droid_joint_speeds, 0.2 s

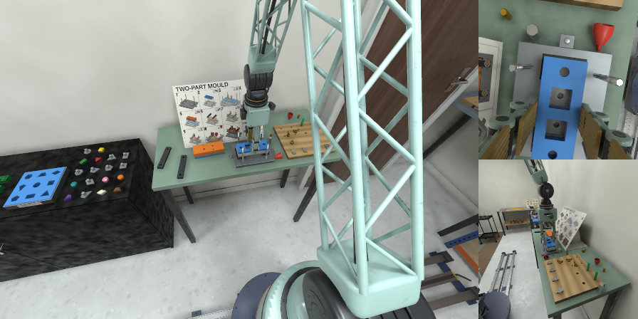R joints 0 37 120 0 23 90, 680 4 65, 0 0 -100, -100 0 0, 57. Torso joints 161. Camera 55 195 726, 63 -13 -76, -20 -98 0

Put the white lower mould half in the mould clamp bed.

[0.00, 0.01, 0.00, 0.00, -0.01, 0.00, 0.74, 0.000]
